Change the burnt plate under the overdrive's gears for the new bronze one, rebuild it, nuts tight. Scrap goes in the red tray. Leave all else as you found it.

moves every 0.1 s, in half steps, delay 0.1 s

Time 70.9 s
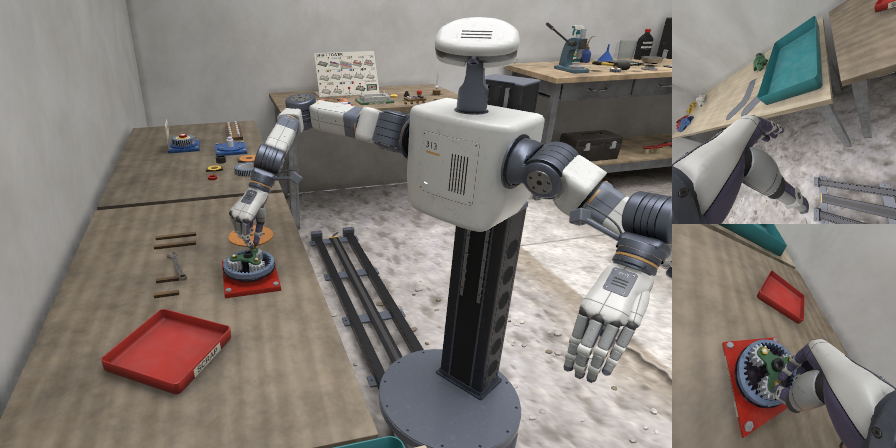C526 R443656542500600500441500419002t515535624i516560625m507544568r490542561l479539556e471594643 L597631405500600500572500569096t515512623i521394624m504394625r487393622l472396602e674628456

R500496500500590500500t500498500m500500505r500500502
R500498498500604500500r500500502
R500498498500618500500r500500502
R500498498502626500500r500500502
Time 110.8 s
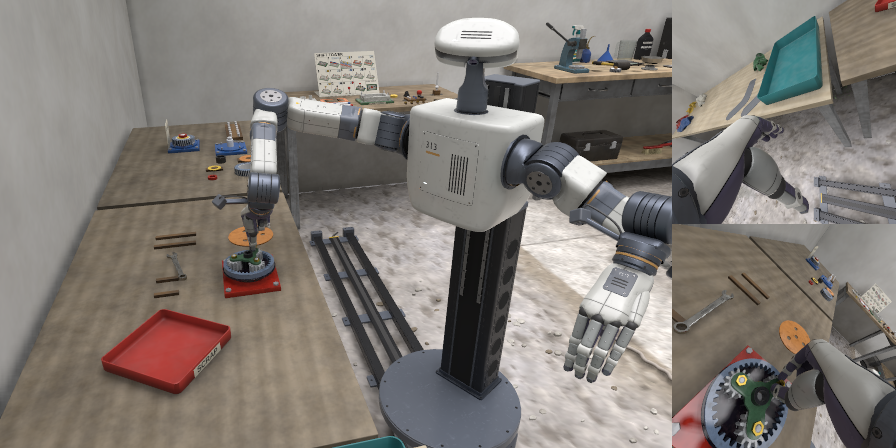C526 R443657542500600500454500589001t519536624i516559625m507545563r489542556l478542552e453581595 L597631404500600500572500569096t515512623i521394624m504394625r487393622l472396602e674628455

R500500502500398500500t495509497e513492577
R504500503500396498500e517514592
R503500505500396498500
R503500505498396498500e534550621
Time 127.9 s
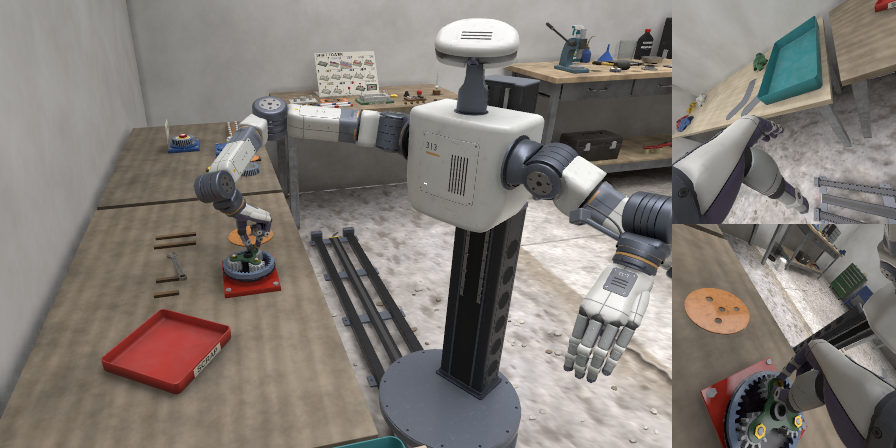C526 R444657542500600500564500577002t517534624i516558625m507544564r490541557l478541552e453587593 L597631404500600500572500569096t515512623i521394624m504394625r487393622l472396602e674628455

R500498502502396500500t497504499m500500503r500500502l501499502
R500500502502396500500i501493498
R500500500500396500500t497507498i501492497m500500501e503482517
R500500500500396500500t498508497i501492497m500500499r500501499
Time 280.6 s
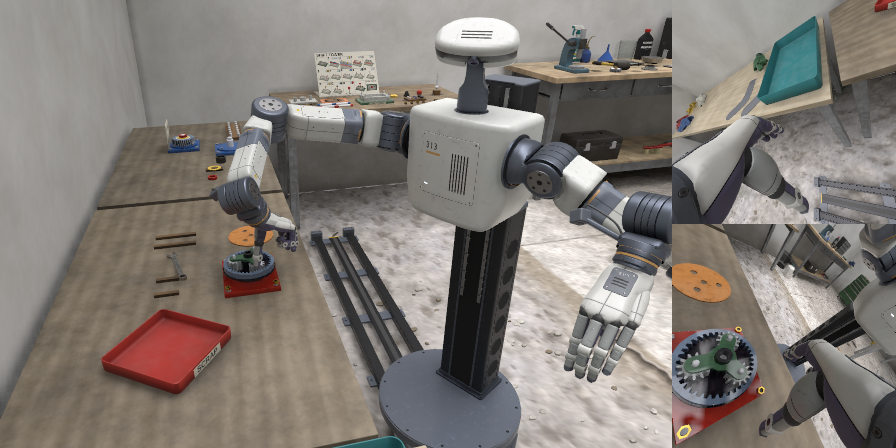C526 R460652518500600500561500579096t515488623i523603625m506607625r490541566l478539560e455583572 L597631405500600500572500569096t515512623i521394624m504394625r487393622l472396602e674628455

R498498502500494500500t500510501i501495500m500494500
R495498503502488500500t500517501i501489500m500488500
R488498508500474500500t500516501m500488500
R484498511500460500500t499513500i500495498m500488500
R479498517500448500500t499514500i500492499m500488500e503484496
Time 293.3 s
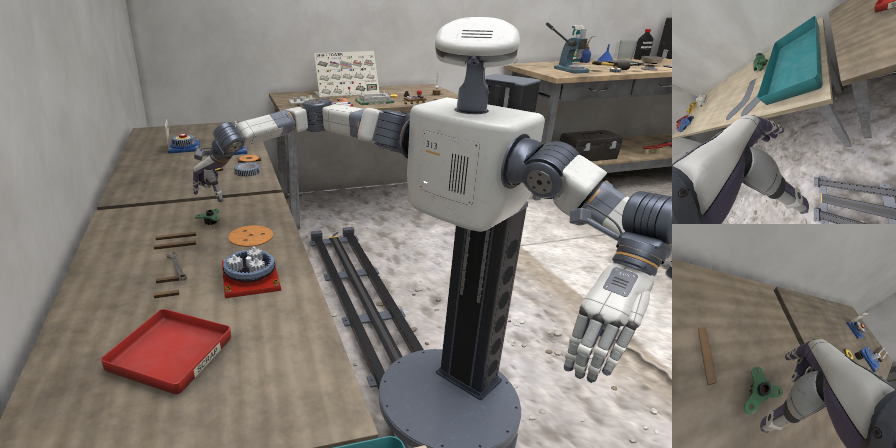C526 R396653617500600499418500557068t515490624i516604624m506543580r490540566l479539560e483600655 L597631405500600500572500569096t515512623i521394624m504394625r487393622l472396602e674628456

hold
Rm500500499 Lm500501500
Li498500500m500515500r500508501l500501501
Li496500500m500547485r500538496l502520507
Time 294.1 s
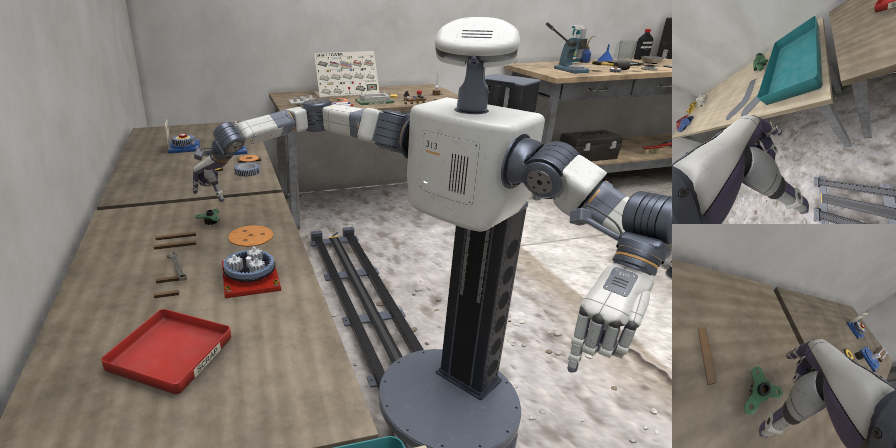C526 R396653617500600499418500557072t515488623i516606624m506543574r490540566l479539560e483600655 L597631405500600500572500569072t515512623i516396624m505454584r489459583l478458588e674628456

Lm501501495l500500483
Lr500499497
Lm500500499r500500498l500499497 B499497495
B495491481
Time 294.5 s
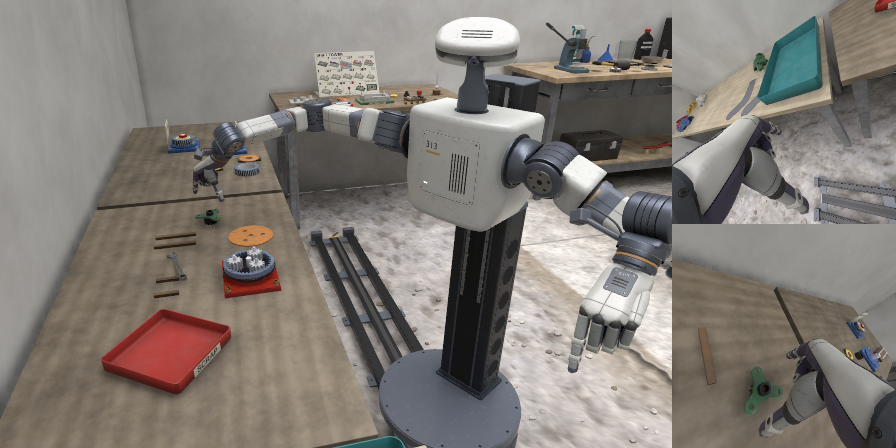C526 R396653617500600499418500557072t515488623i516606624m506543574r490540566l479539560e483600655 L597631405500600500572500569072t515512623i515395624m507456575r490460567l478462561e674628456

B489482463
B486475449
Ll501500500 B486473446
B490477455
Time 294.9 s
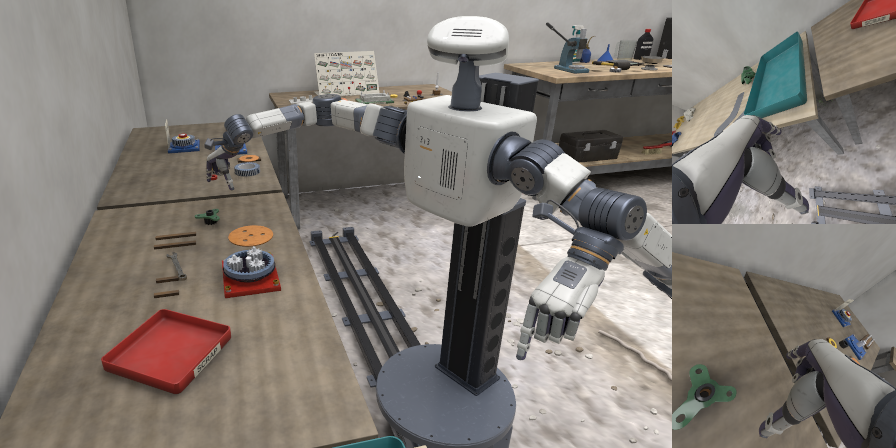C526 R402653647499600500425500566072t515488623i516606624m506543574r490540566l479539560e490600671 L577631413500600500579500561072t515512623i515394624m506456574r490460566l478461560e662628455

B495486474
hold
hold
hold
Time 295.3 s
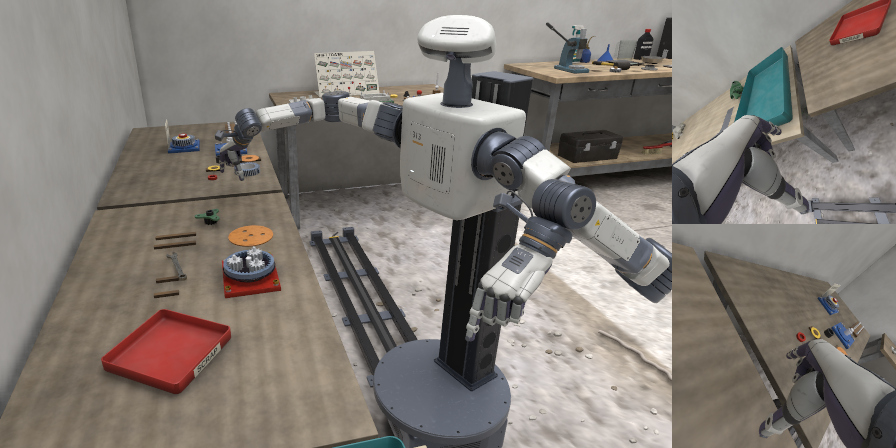C526 R406653665499600499429500570072t515488623i516606624m506543574r490540566l479539560e499600686 L565631420500600500583500555072t515512623i515394624m506456574r490460566l479461560e650628456

hold
hold
hold
hold
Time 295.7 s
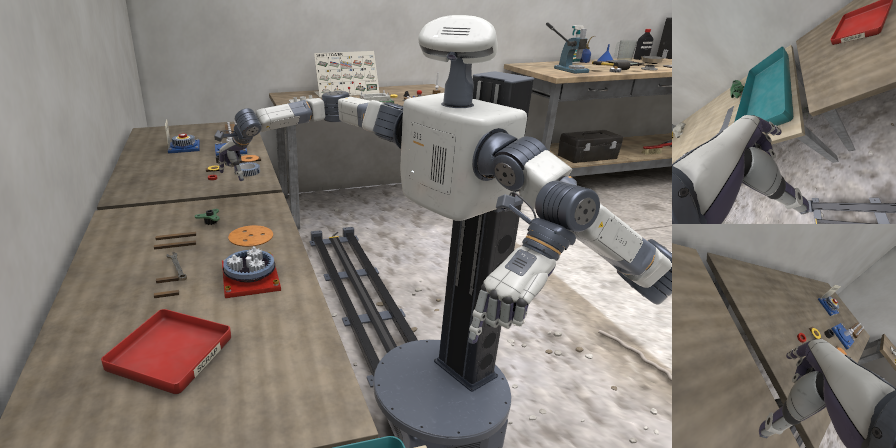C526 R406653664499600499429500570072t515488623i516606624m506543574r490540566l479539560e498600686 L566631420500600500583500555072t515512623i515394624m506456574r490460566l479461560e650628456

hold
hold
hold
hold
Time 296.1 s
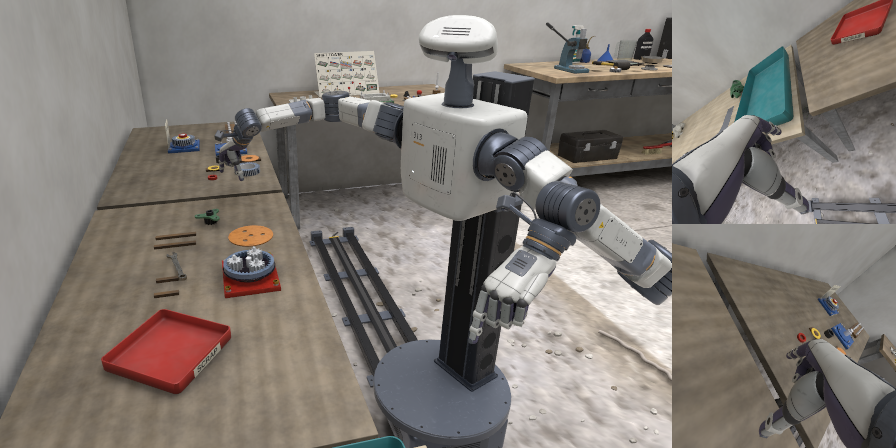C526 R406653664499600500429500570072t515488623i516606624m506543574r490540566l479539560e498600686 L566631419500600500583500555072t515512623i515394624m506456574r490460566l479461560e650628456

L498504500502500500500
L492510499504498503500
L486516500507496505500e490516500
L478522500511496508500e482526501
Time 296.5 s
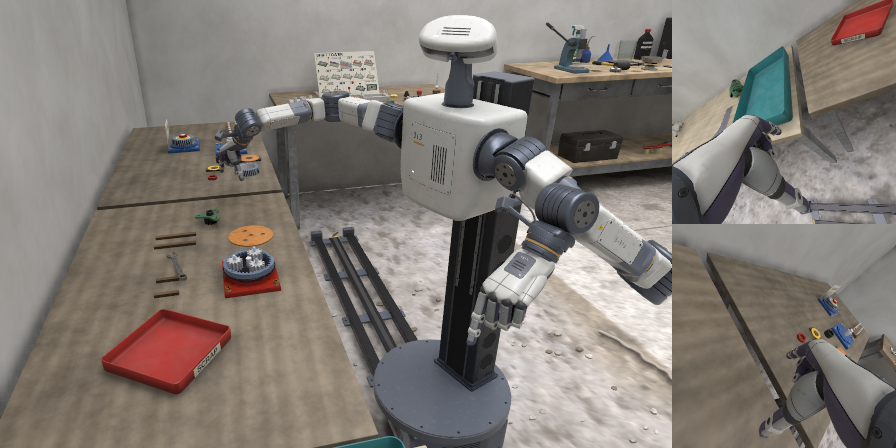C526 R406653664499600500429500570072t515488623i516606624m506543574r490540566l479539560e498600686 L565632419499600502583500556072t515512623i515394624m506456574r490460566l479461560e650628456

L469528501514494511500e476532500
L461534503518494511500e471536501
L450538506520494512500e462538498
L437540512522494514500e456540498
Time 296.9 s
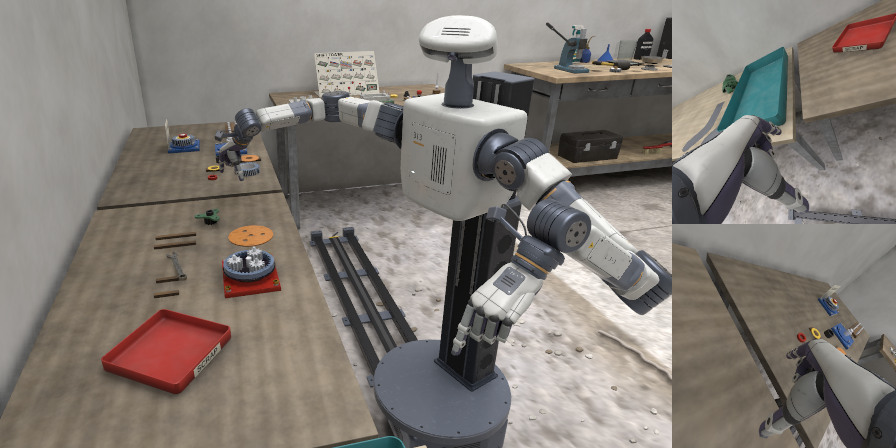C526 R406653664499600500429500570072t515488623i516606624m506543574r490540566l479539560e498600686 L558638420492599512581499559072t515512623i515394624m506456574r490460566l479461560e646634456

L424544517524496514500e448544497
L413542524526498515500e438544495
L397540531526500515500e428542494
L385534541526500515500e418538494
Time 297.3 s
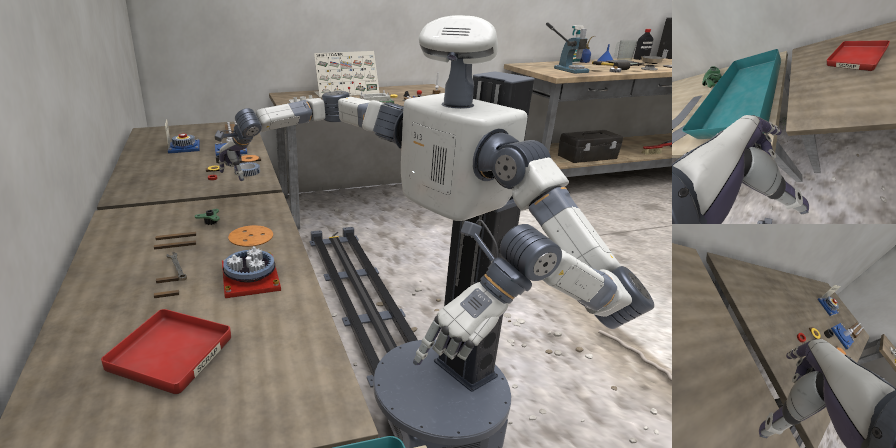C526 R406653664499600500429500570072t515488623i516606624m506543574r490540566l479539560e498600686 L542646425482594529579496561072t515512623i515394624m506456574r490460566l479461560e636642455

L373528555526504513500e408534492
L363520566525506510500e400526491
L355512575523508510500e392516490
L356502585519510507500e390508491
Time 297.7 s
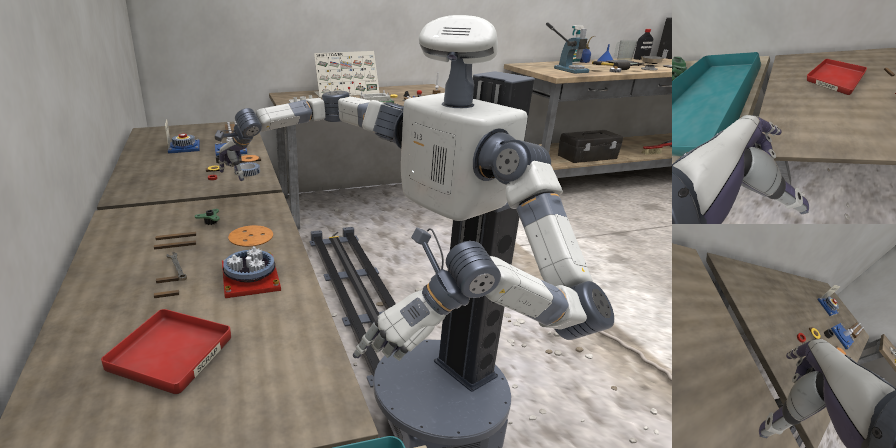C526 R406653664499600500429500570072t515488623i516606624m506543574r490540566l479539560e498600686 L516651437477586545582492557072t515512623i515394624m506456574r490460566l479461560e618648453

L358494595513514506500e386498491
L362486604510514504500e386486493
L368480609506514501500e387474495
L377474613502514500500e389464497
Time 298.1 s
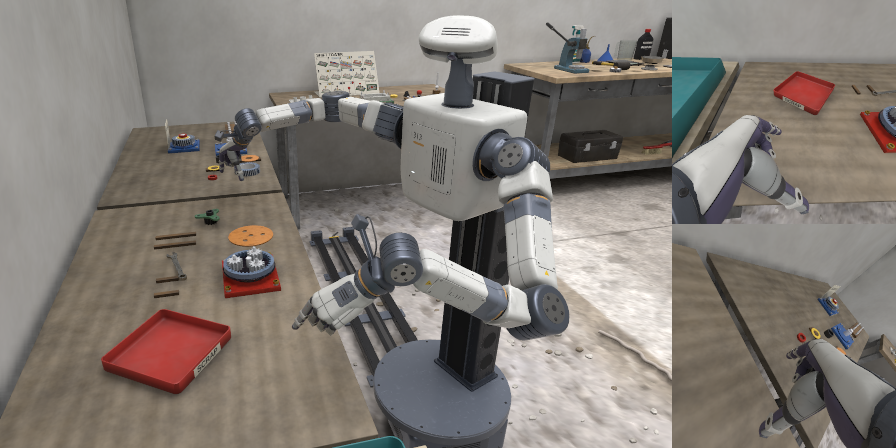C526 R406653664499600500429500570072t515488623i516606624m506543574r490540566l479539560e498600686 L488649456479581555587489548072t515512623i515394624m506456574r490460566l479461560e595648452

L389474613496516499500e393456498
L402474611492514499500e400450501
L413476603490512500500e408444503
L425478593488510500500e418442506
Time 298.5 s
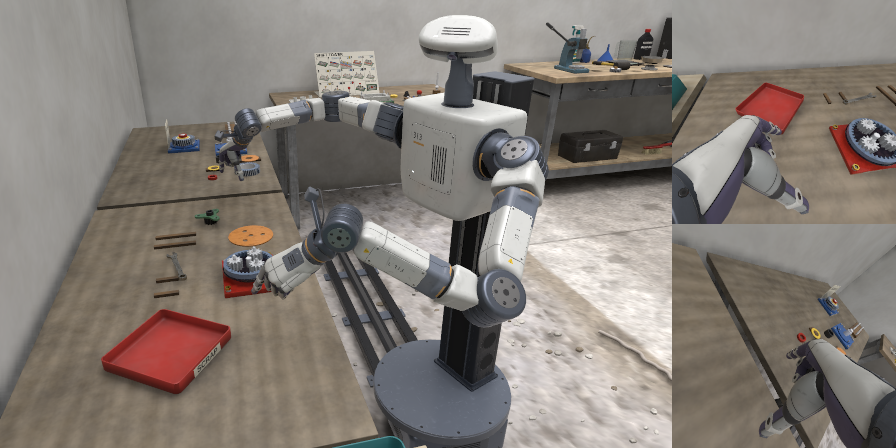C526 R406653664499600500429500570072t515488623i516606624m506543574r490540566l479539560e498600686 L467644478486583554591489539072t515512623i515394624m506456574r490460566l479461560e573640451

L437482583486510500500e426442508
L447482574484508499500e433442511
L457486562484506499500e445446511
L465488551484504499500e453452512
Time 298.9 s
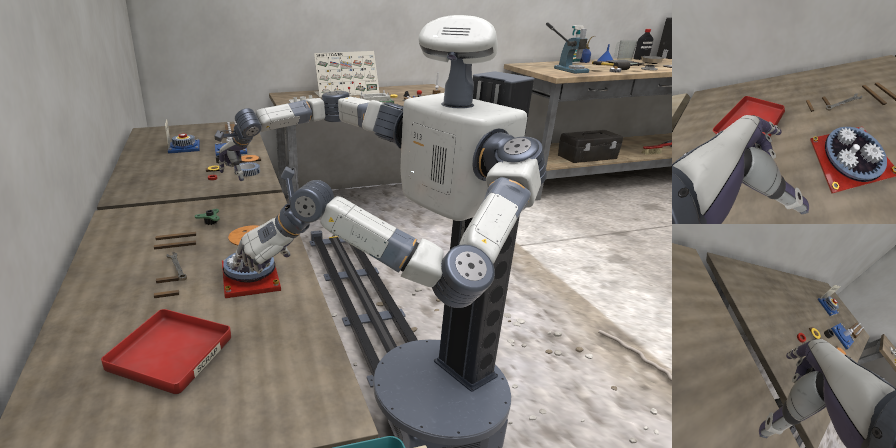C526 R406653664499600500429500570072t515488623i516606624m506543574r490540566l479539560e498600686 L455641494490588547594493534072t515512623i515394624m506456574r490460566l479461560e558628453

L473492538486504500500e462456510
L477494529488502500500e472464507
L482496519492502501500e479472506
L490498512494500501500e487482504
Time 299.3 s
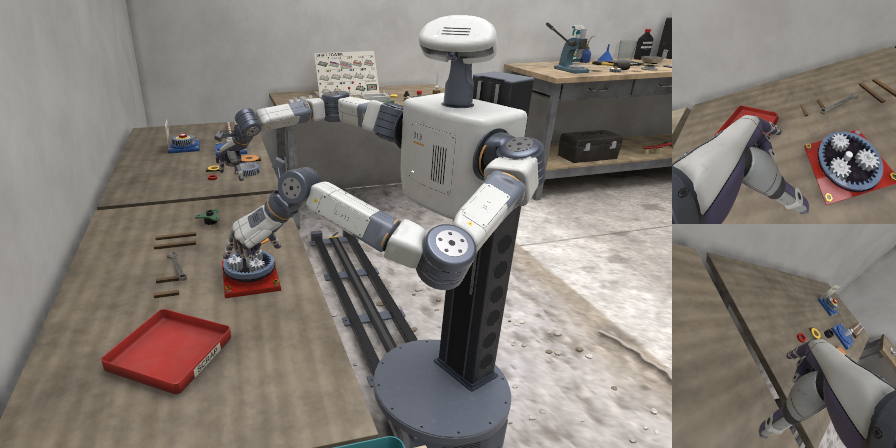C526 R406653664499600500429500570072t515488623i516606624m506543574r490540566l479539560e498600686 L450639502491592538594495533072t515512623i515394624m506456574r490460566l479461560e550619455

hold
L499498504
hold
L500500500
hold
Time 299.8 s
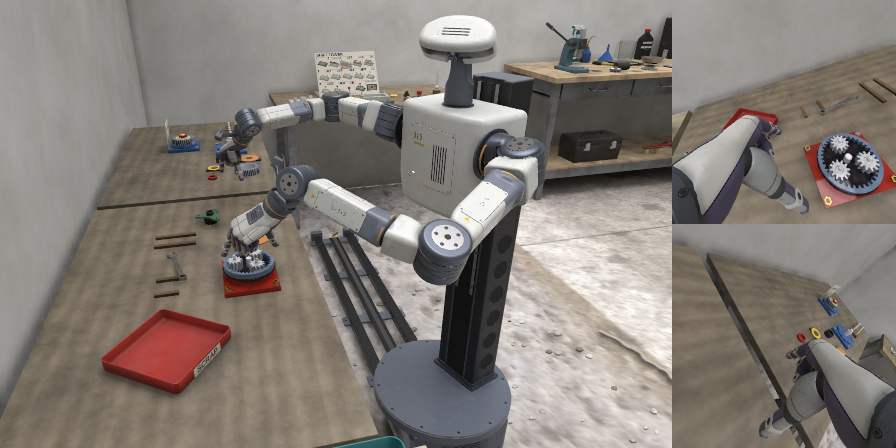C526 R406653664499600500429500570072t515488623i516606624m506543574r490540566l479539560e498600686 L449639503491593537594496533072t515512623i515394624m506456574r490460566l479461560e548617456

hold
L500500500
R501500494500498500500t500515502i499490502 Lt500490502i500510502
R506500479498496502500t500517502i499489502 L500502502t500488501i500511501
R511500457497490504500i500488501 L499506506t500487501i500514501
R519500436495484503500t500509500i500495499 L499510508t500489500i500511500
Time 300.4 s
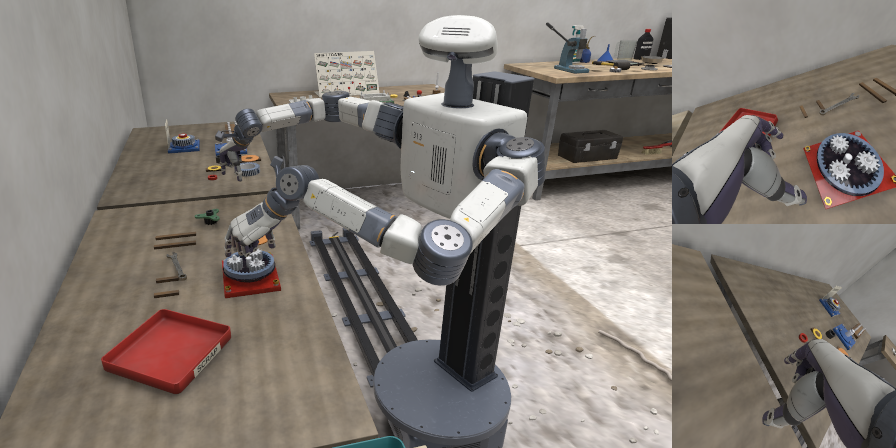C526 R406653661499600499428500569051t515502625i515593627m506543574r490540566l479539560e498600686 L449639503491593537594496533056t515502625i515405625m506456574r490460566l479461560e548617456

R525498415493480505500t500509499 L498512512t500489500i500512500
R530498398491476505500t500510500i500494499 L496516513t500489500i500512500
R532498384489472506500t500503499i500491499 L495520517t500490500i500505500
R533500380489470504500t500503500i500490500 L494524521t500497500i500504500
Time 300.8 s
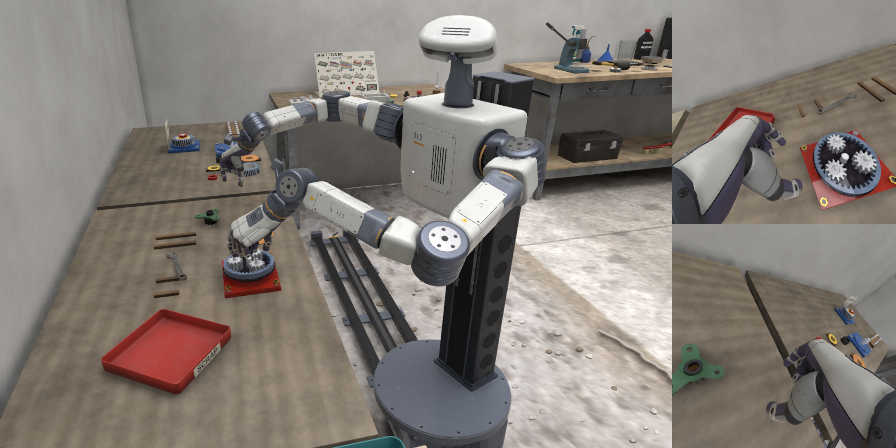C526 R411652644496600494418500558037t515513625i515586626m506543574r490540566l479539560e498599686 L448642505491593537594496533035t515489625i515420626m506456574r490460566l479461560e547618457

R535498378489470504500t500502500i500495500 L494528525t500498500
R535498380487470504500t500503500i500496500 L493530527t500498500
R532498382487472504500t500499500 L494530525t500496499i500505499l500500499
R532500382487472502500t501507499i501491499m500500499r500500499l500500499 L494530523t500498500i500501500
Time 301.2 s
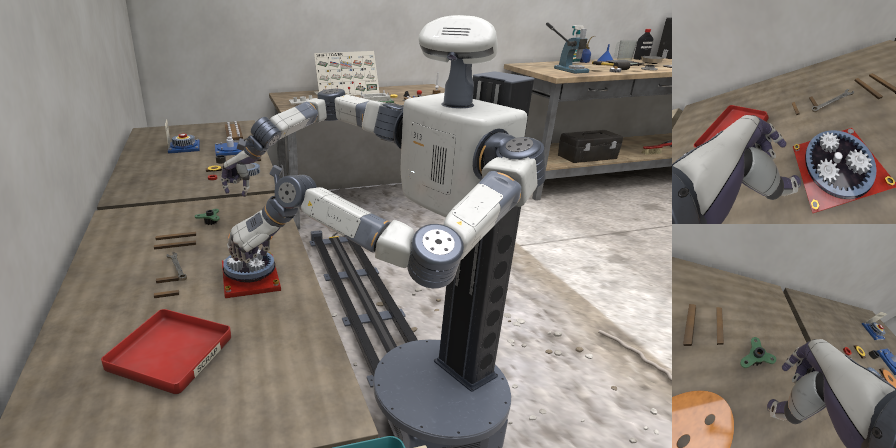C526 R418652619495599485408501540031t515515624i515578625m506543574r490540566l479539560e495598684 L447647510491593537594496533030t515485625i516422625m506456574r490460566l479461560e546621459

R533500380487470502500t500502500i500497500m500501500r499500500 L495530517
R533500380487470502500t500501500i500501500m500500501 L496528511
R532498382487472502500m500500501e452480459 L499524508e499506504
R532498382488472500500e449476453 L499524506l500500501e501508504
